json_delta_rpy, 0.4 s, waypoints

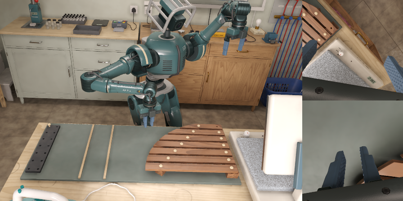R 324 -326 100, 0 1 -100, 23 97 1, 25. L 414 117 451, 0 0 -100, 0 100 0, 110. Base. Camera 1175 -984 952, -66 52 -55, 59 81 5

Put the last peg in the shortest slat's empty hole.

{"right": {"position": {"x": -82.7, "y": -123.6, "z": 0.1}, "rotation": {"roll": -0.3, "pitch": 0.1, "yaw": -25.1}}, "left": {"position": {"x": -0.2, "y": 0.0, "z": 0.0}}, "base": {"forward": 0.2, "left": 0.1, "turn_left": 0.0}}
